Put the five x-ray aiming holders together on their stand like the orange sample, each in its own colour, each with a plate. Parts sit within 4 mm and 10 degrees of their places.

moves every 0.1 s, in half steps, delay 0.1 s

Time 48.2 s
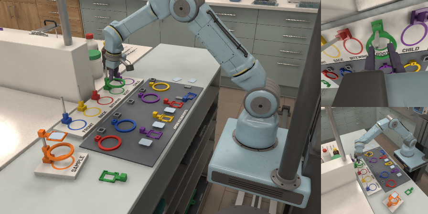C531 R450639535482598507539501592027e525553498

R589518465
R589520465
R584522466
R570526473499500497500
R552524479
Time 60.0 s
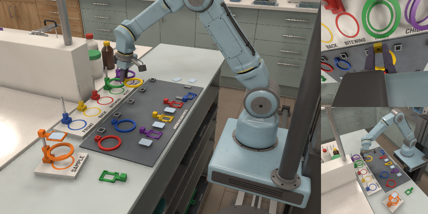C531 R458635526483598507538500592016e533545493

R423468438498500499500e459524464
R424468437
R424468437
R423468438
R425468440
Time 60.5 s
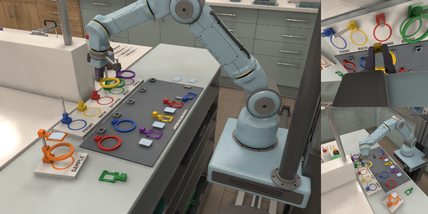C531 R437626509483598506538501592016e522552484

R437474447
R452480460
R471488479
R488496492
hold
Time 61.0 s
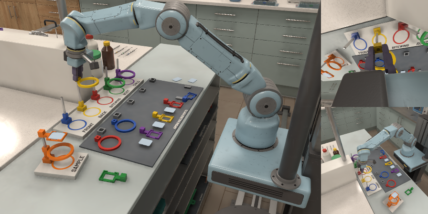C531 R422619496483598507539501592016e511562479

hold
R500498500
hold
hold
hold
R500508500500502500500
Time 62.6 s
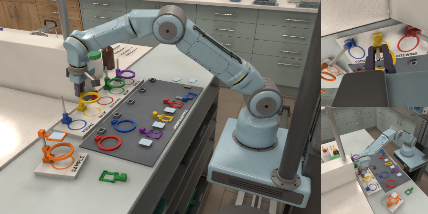C531 R422636496482598507539500592016e509565479

R500516500
R502506501
hold
R500500500
hold
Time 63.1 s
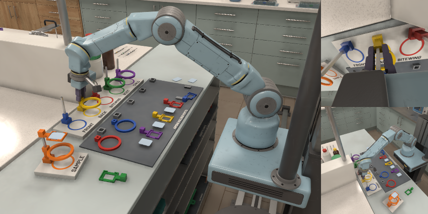C531 R422641496482598507539501592016e508566479

R500500500500500500511
hold
hold
hold
hold
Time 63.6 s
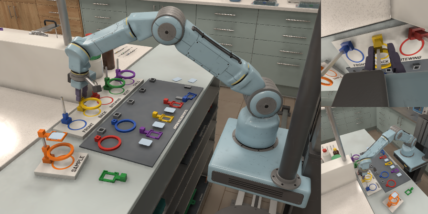C531 R422641496482598507539501592027e508566479

hold
R507492493
R517484485
R527482480
R536490478
R552502467
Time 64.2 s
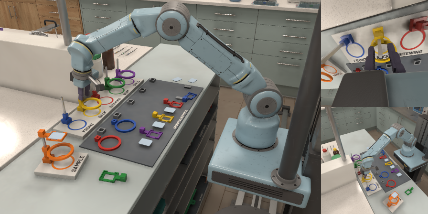C531 R426638493481598507539501592027e512562477

R569512456
R579516451501500498500
R581518448
R581522448
R579524451499500497500
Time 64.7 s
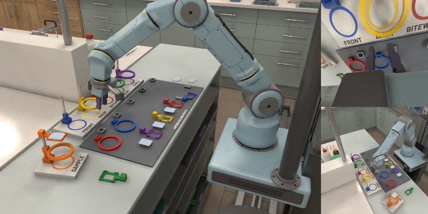C531 R446642480482598507539500592027e524550470

R567526460
R545524472
R524518485
R508508495
R501504498
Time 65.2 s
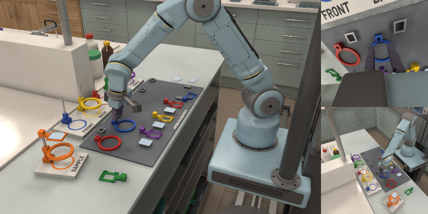C531 R459647472483598507539500592027e531545465

hold
hold
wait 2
R490508505500498500500
R480518509500496500500
R483522508
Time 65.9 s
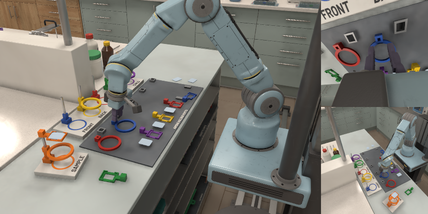C531 R458648472483598507538500592027e530545466

R494520506
R498514506
hold
R501502503
R502500501500500500473
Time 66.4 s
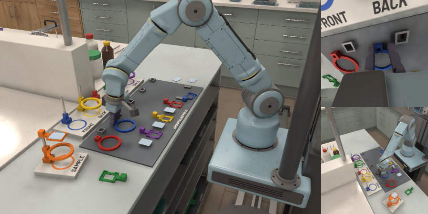C531 R456653474483598507538500593027e526548467

R500500500
hold
hold
hold
hold
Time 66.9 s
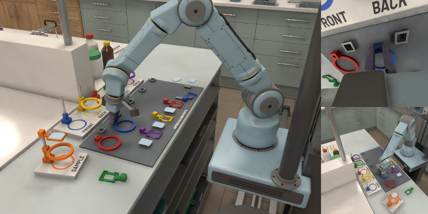C531 R456653474483598507538500593016e526548467

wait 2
R500488500
R500472500
R497456501
R488448500
R465446499
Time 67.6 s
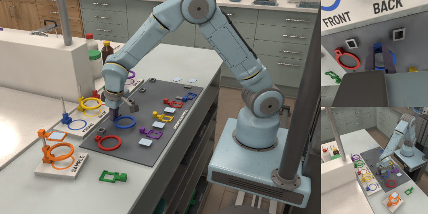C531 R456647474483598507537500593016e529546467

R441446500
R423448501
R415452500498502499500
R410456499
R413460501
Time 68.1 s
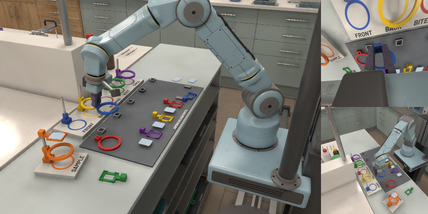C531 R440632474483598507538500592016e523550467

R421462501
R423464501499502502500
R432468502
R442472501
R457480501
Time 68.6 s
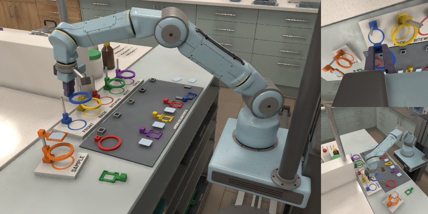C531 R418622474484598507539500592016e508566468

R476490501
hold
R500496500
hold
hold
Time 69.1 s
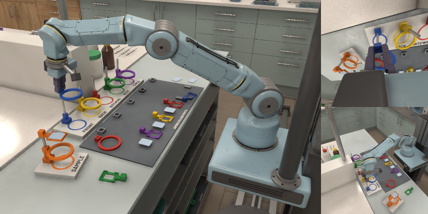C531 R413619474483598506539501592016e503574469

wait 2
R498508499
R499518497500498500500
R501522498
R502522501
R500530500
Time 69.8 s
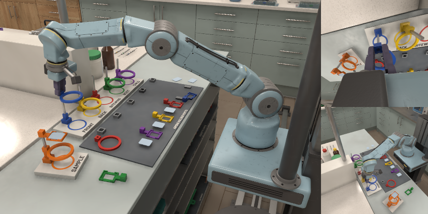C531 R412623474483598506539501592016e503574469

R500542500
R501550498
R501554498502500501500
R500550500
R502540501501500503500
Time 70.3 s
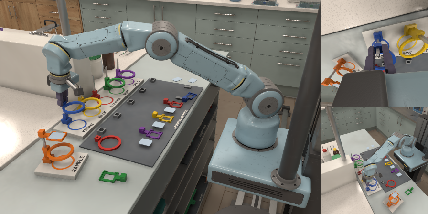C531 R413634474483598507538500592016e503574469

R502526501
R500514500
R500508500
hold
hold
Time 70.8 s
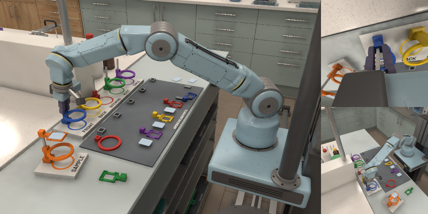C531 R413641474482598507538501592016e502575468

R500502500501500498511
hold
hold
hold
hold
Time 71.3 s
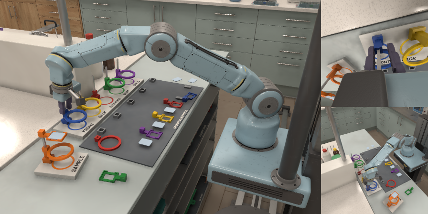C531 R413641474482598507538500592027e502575468

hold
R507492493
R517484485
R527482480
R537488476
R553500463
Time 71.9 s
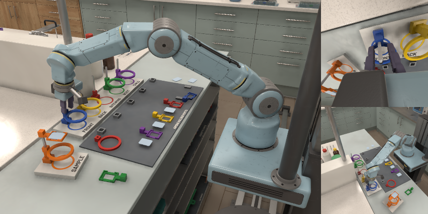C531 R416638471482598507538500592027e505570466

R567512448
R575518439
R578518438
R578520441
R575522443499502497500
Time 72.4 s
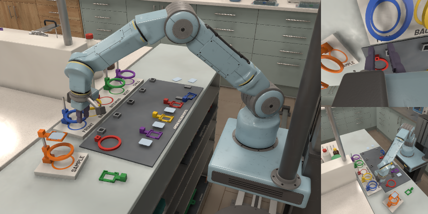C531 R434641457482598507538500592027e518557459

R561526454
R546526465
R525518483
R509508494
hold
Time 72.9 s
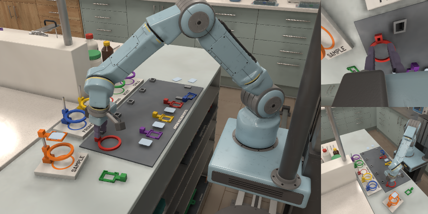C531 R448647446483598507539500592027e525552452

hold
hold
hold
hold
R488508504500498500500
R478518508500496500500
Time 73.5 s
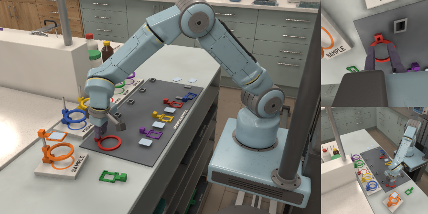C531 R448648446483598507539500592027e525552452

R483524508
R494520506
R500512504
R501506506
hold
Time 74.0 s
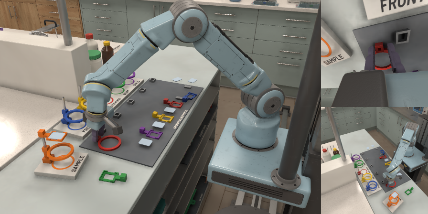C531 R445653448483598507537500593027e521555453

hold
R500500500500500500473
hold
hold
hold
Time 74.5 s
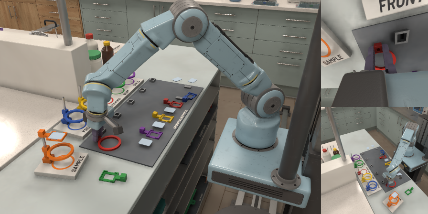C531 R446653448483598507537500593016e521555453

hold
hold
R500488500
R499476502
R498474511
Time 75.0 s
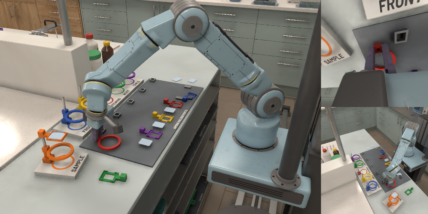C531 R445651448483598507537500593016e521555453

R495476523
R487470549
R485464571
R482464586
R480462590
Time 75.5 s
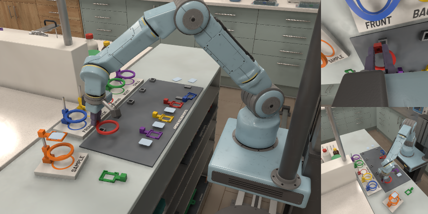C531 R443643461483598507538500593016e523552460

R479460591500502500500
R480460594
R480462594
R481464592
R479464591
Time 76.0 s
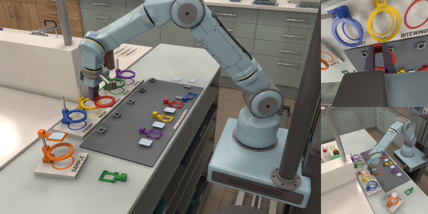C531 R438632487483598507538500592016e522551473

R478462593
R481464592498502499500
R482464591
R483468577499500502500
R486476558
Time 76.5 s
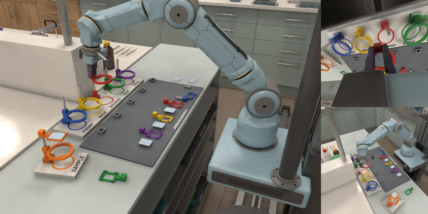C531 R432622512484598506539501592016e519555486

R491486532
R496496514
hold
hold
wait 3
R500508500501500498500
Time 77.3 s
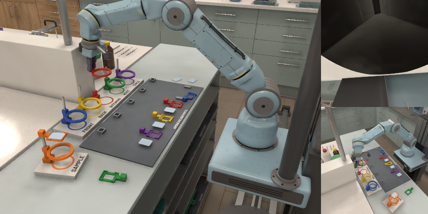C531 R431619518483598506539501592016e517558490

R501516498501502498500
R499520497
R500522500
R500532500
R500542500
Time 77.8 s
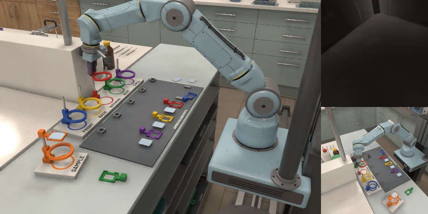C531 R431624518484598507540500592016e516559490

R500550500502500501500
R502554501
R500548500501500503500
R500540500
R502528501
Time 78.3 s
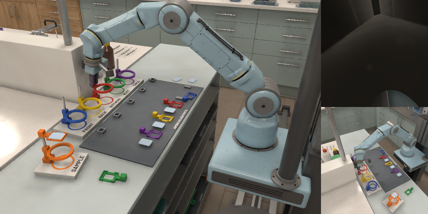C531 R431637518482598507539500592016e514561491

R500516500
R500506500
hold
hold
hold
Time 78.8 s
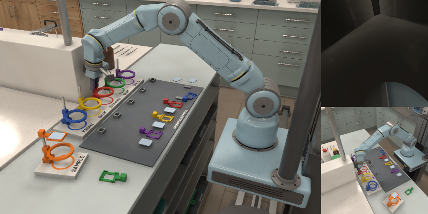C531 R431641518482598507539500592016e513562491

R500500500500500500511
hold
hold
hold
hold
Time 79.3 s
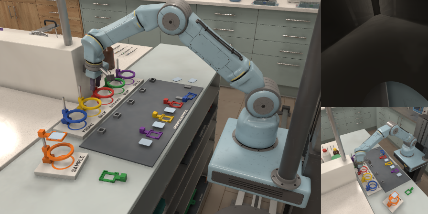C531 R431641518482598507539500592027e513562491

hold
R509492494
R519484486500500500513
R531482482
R542488479
R564498475499500497500
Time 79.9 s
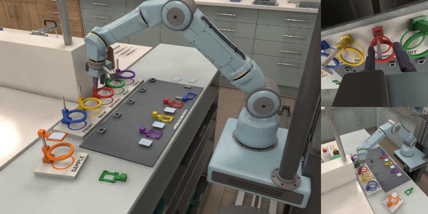C531 R436638515482598507539500592040e517558489

R585508472499500494500
R596514469497500493500
R597514467498498492500
R597514467497498491500
R600514467497498491500
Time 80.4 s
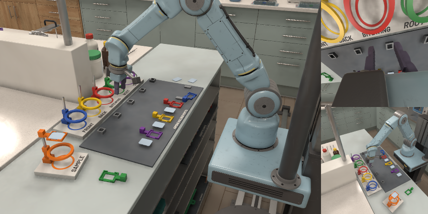C531 R460640507487599506539500592040e530545485

R601514470497498491500
R599514469497500491500
R597514467497500491500
R597512467497498491500
R597512467497498491500
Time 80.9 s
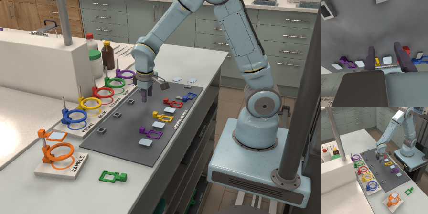C531 R487644498495600502538500592040e545537481

R596514469497498491500
R581512474
R560508481
R534504488
R513502494
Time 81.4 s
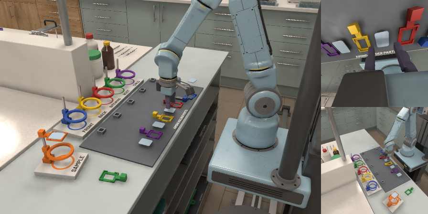C531 R508647491500600500537500593040e556531479

hold
hold
hold
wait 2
R492512505
R486524507
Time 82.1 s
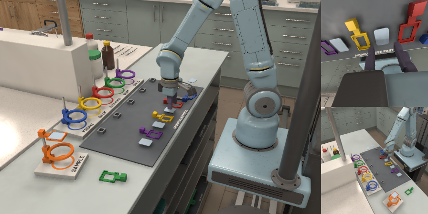C531 R509647490500600500537500593040e557531479

R488526507
R497520505500502500500
R500512504
R500506504
hold
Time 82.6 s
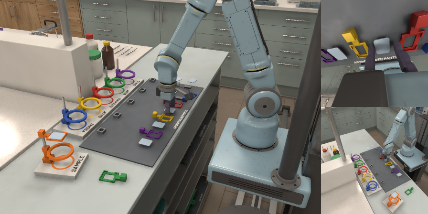C531 R507653492500600500538500593040e551534480

R502500501
R500500500500500500489
hold
hold
hold
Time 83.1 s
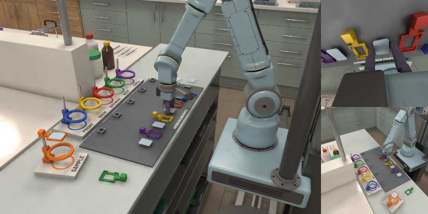C531 R507653492500600500538500593031e551534480

hold
hold
R500486500
R499474497499500502500
R496476481493500510500
R487488461490502520500
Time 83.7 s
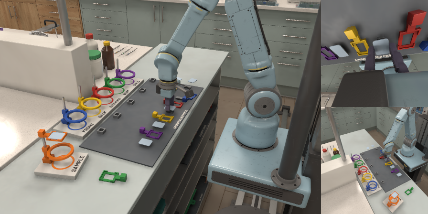C531 R507650491498600499538501593031e553533480

R483498449490502520500
R484504444491502518500
R489506462493502510500
R496502483
hold
